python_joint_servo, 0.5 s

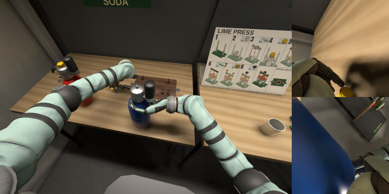R joints 37 13 -32 98 118 -63 -136, 430 123 174, 49 87 1, -87 49 1, 49, tips 7 10 105, 15 77 105, 3 66 105. L joints 66 36 -58 56 72 -123 120, 594 336 16, -35 25 -90, -57 -82 0, 20, tips 13 -17 104, 13 -62 106, 5 -36 62. Torso joints 221. Base. Head 12 43. Camera 150 18 558, 60 15 -78, 21 -98 -3
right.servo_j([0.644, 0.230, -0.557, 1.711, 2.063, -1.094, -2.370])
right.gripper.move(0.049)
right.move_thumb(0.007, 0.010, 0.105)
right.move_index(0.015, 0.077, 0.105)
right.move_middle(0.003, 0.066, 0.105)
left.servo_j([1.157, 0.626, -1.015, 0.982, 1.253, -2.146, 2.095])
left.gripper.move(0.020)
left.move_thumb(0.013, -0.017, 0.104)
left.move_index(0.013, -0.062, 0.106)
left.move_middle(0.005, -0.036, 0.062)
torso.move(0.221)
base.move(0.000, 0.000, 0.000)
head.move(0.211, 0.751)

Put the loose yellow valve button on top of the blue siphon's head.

right.servo_j([0.642, 0.230, -0.556, 1.699, 2.068, -1.103, -2.383])
right.gripper.move(0.034)
right.move_thumb(0.016, 0.034, 0.102)
right.move_index(0.017, 0.058, 0.106)
right.move_middle(0.004, 0.058, 0.103)
left.servo_j([1.158, 0.622, -1.016, 0.977, 1.251, -2.144, 2.093])
left.gripper.move(0.010)
left.move_thumb(0.013, -0.024, 0.104)
left.move_index(0.013, -0.054, 0.105)
left.move_middle(0.005, -0.037, 0.063)
head.move(0.208, 0.752)
